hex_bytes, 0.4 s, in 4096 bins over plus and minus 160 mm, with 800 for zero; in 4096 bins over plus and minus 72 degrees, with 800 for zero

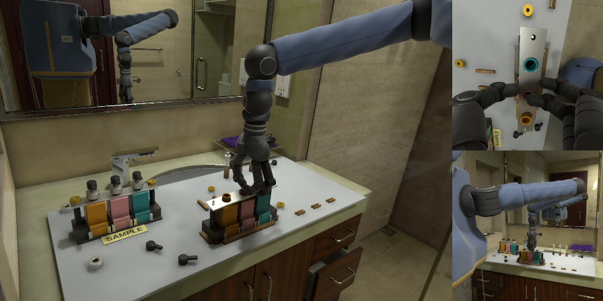R 89 416 754, -1 100 1, 57 1 -82, 21, tips 0 -25 159, 15 29 164, -15 9 154. Base. Camera 1348, 2 37 93, 100 -6 0

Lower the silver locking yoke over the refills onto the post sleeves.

801810804800800800CF48007F18008007BF7E7800890834800800800
